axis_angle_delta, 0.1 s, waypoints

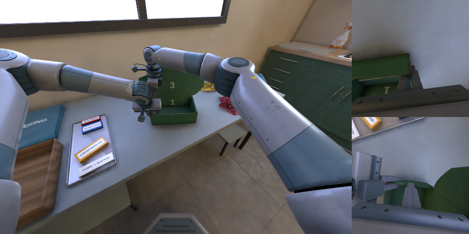R 682 135 97, -1 15 -99, 100 7 0, 0. L 641 139 37, 47 3 -88, -6 100 0, 9. Base. Head 0 43. Camera 130 0 500, 73 0 -68, 0 -100 0

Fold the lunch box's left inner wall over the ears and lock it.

right position: 0.1 0.1 -1.3; rotation: -0.88 0.22 0.42 1.2
left position: 0.0 0.0 -0.8; rotation: 0.28 0.81 0.51 0.5; gripper: 0.0
base: 0.0 0.0 0.0
